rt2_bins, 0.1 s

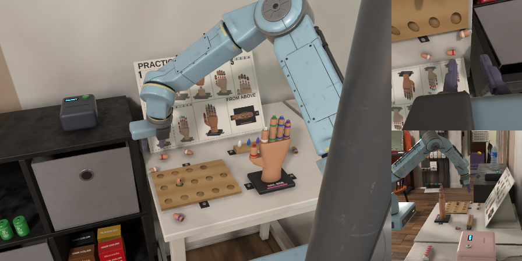R 561 253 104, 25 4 -97, -7 100 2, 37. Base. Camera -216 359 608, 83 -23 -51, -28 -96 -3

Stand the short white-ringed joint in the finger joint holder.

0 129 129 115 127 127 133 124 128 128 128
